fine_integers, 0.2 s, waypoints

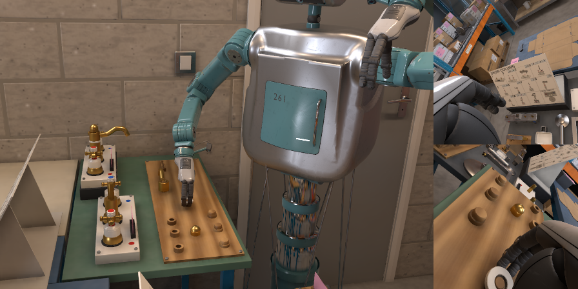R 269 -274 22, 0 0 -100, 77 64 0, 33, tips 15 22 124, 21 70 125, 4 70 125. L 401 318 530, 0 0 -100, -100 0 0, 96, tips 15 12 123, 21 -106 124, 4 -106 125. Base. Camera 1289 598 696, -75 -56 -34, -61 79 3
26870,-27376,2184,13325,28442,-19,3339,1493,2164,12440,2082,6962,12530,374,7044,12505,40088,31844,53037,22196,-22193,-31,9600,1519,1200,12309,2118,-10566,12424,410,-10620,12529,0,0,0

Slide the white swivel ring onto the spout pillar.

33084,-28922,8184,13395,28410,37,1820,1562,2970,12307,2119,6336,12343,465,6698,12425,40039,31876,53047,22225,-22203,6,9600,1519,1200,12309,2118,-10566,12424,410,-10620,12530,-8,3,1
